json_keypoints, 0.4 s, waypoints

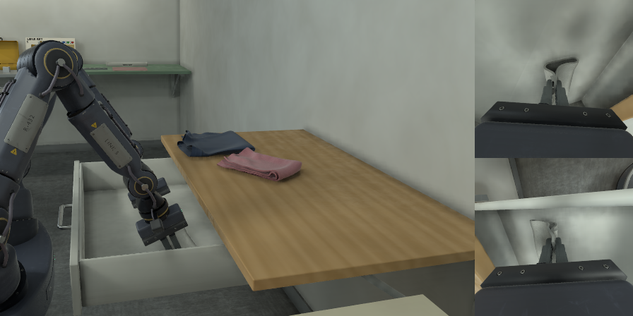R 465 2 780, 38 6 -92, -92 0 -38, 7. L 464 201 778, 34 -41 -85, 93 0 37, 6. Base. Camera 267 -1079 1354, 29 91 -28, 95 -30 3
{"right": {"points": [419.4, -5.0, 891.0, 477.5, 1.6, 785.4, 453.0, 1.6, 775.3]}, "left": {"points": [423.4, 249.7, 879.4, 476.4, 200.7, 782.6, 452.5, 200.7, 773.0]}, "base": [0.0, 0.0, 0.000]}

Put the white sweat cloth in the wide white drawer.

{"right": {"points": [411.4, -5.6, 871.7, 469.4, 1.0, 766.1, 447.0, 1.1, 756.6]}, "left": {"points": [415.1, 249.9, 860.5, 468.7, 201.1, 764.1, 446.5, 201.0, 754.8]}, "base": [-0.2, 0.0, 0.000]}
